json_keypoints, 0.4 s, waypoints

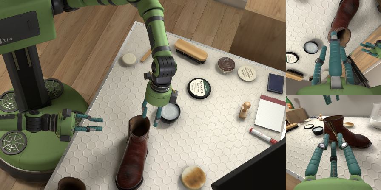R 509 163 930, 42 91 -4, 81 -35 47, 26. L 583 332 1007, 19 -17 -97, 37 -90 24, 46. Camera 1231 -73 2370, -46 26 -85, 40 92 6
{"right": {"points": [458.6, 53.7, 935.4, 490.0, 170.7, 919.4, 527.4, 154.6, 941.2]}, "left": {"points": [559.9, 353.3, 1123.1, 595.3, 302.6, 1015.1, 570.8, 362.2, 999.4]}}

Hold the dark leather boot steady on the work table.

{"right": {"points": [457.5, 100.3, 898.3, 517.2, 199.0, 858.0, 545.4, 185.0, 891.9]}, "left": {"points": [559.6, 353.5, 1123.4, 595.1, 302.8, 1015.4, 570.6, 362.4, 999.7]}}
